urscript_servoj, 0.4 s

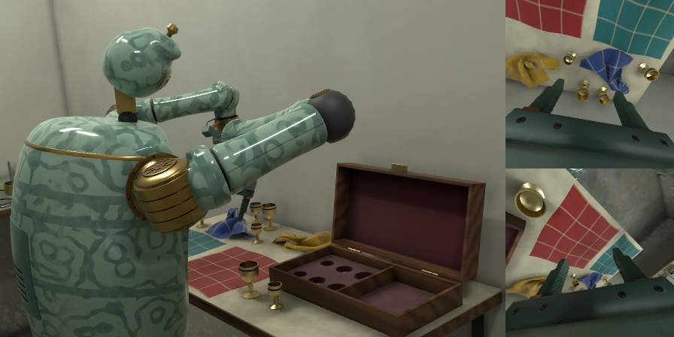R joints 119 10 -101 117 116 -55 58, 327 113 187, -9 47 -88, -87 40 31, 75. L joints 120 68 -100 97 132 -113 76, 506 412 214, 9 2 -100, -18 98 0, 84. Torso joints 264. Base. Camera -231 -1178 586, 44 87 -21, 88 -46 -8
servoj([2.0750, 0.1671, -1.7551, 2.0368, 2.0170, -0.9525, 1.0054]) # right
rq_move(81) # right
servoj([2.0895, 1.1889, -1.7455, 1.6924, 2.3051, -1.9806, 1.3312]) # left
rq_move(60) # left
set_torso([0.264])
set_base([0.000, 0.000, 0.0000])

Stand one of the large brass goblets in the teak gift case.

servoj([2.1702, 0.1217, -1.8336, 2.0239, 2.1794, -1.1722, 0.9557]) # right
rq_move(88) # right
set_base([0.000, 0.000, 0.0001])
